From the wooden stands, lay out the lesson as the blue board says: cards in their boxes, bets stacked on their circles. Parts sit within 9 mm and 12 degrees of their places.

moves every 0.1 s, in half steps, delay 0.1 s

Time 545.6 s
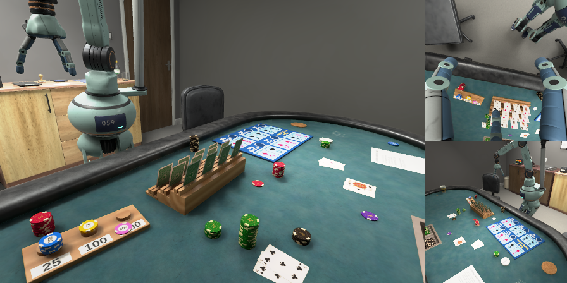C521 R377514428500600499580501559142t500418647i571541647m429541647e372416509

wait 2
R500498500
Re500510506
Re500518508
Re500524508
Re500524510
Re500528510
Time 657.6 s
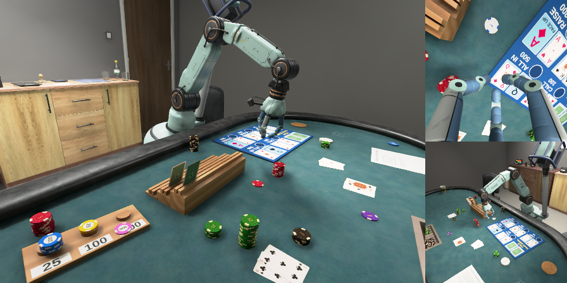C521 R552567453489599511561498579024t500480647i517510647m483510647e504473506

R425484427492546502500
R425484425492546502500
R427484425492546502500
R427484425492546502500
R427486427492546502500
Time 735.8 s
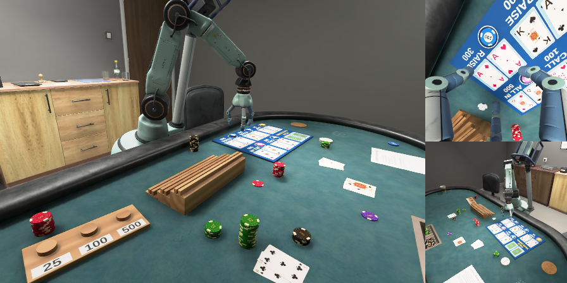C521 R535572504501600500589499454089t500448646i545526647m454526646e463462488

R414456525
R414458523
R414458523
R420462523
R438470520
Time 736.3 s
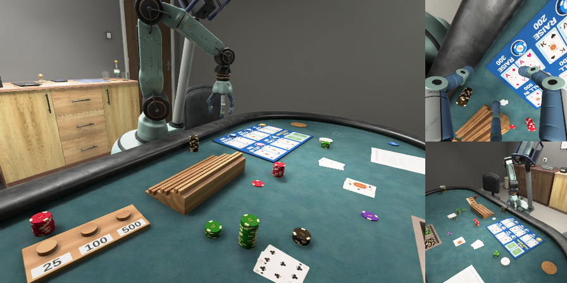C521 R509558511501600500589499454089t500447647i545526647m454526646e433461480

R458480514
R480490508
R494498502
hold
hold
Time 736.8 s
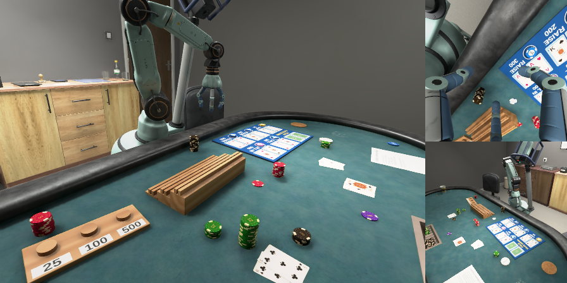C521 R501555514500600500589500454089t500447647i545526647m454526646e429462476

hold
hold
hold
hold
hold
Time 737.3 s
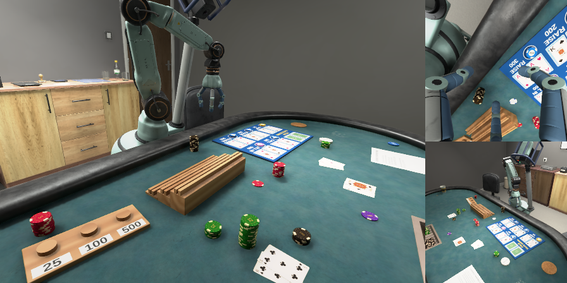C521 R501555514500600500589500454089t500447647i545526647m454526646e429462476

hold
hold
hold
hold
hold
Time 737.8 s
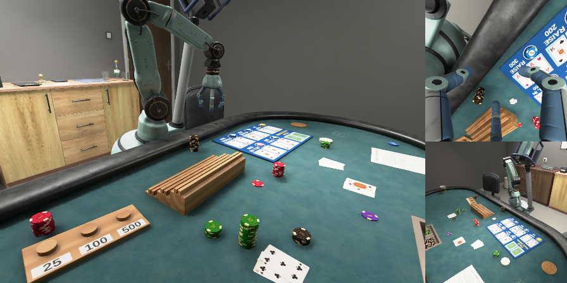C521 R501555514500600500589500454089t500447647i545526647m454526646e429462476

done
